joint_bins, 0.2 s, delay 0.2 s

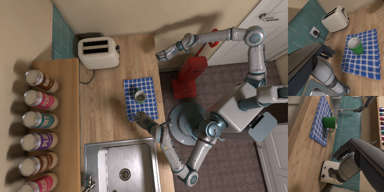R joints 134 17 37 91 -141 28 14, 622 70 327, 70 34 -63, -35 93 11, 33, tips 15 24 122, 21 71 123, 4 71 123, -13 71 119, -28 74 108. L joints 106 114 112 123 -50 -106 47, 358 445 394, 1 0 -100, -100 -7 -1, 93, tips 15 10 122, 21 -104 118, 4 -105 123, -13 -106 120, -28 -102 98. Torso joints 791. Camera 313 505 1358, 16 -15 -98, -68 -74 0

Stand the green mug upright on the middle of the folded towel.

127 128 128 127 128 129 128 91 128 128 128 128 128 128 128 128 128 128 128 128 128 128 128 128 128 127 128 127 129 127 255 128 128 128 128 128 128 128 128 128 128 128 128 128 128 128 128
